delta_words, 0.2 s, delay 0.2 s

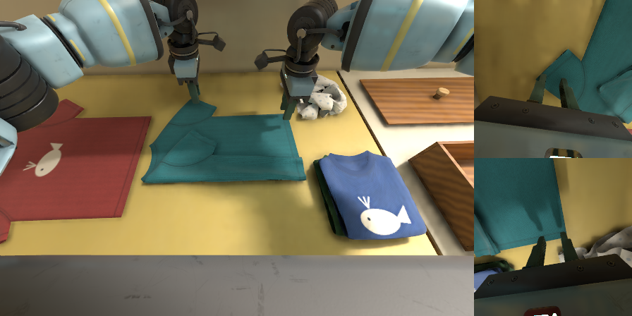R 137 355 377, 0 100 0, -5 0 100, 30. L -123 354 443, 1 100 0, 5 0 -100, 27. Base. Head 0 58. Camera 396, 0 85 53, 100 0 0

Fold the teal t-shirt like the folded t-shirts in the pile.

R left 2 down 10 away 8 tipaway 0 L left 1 down 9 away 6 tipaway 0 B500500500 E500499
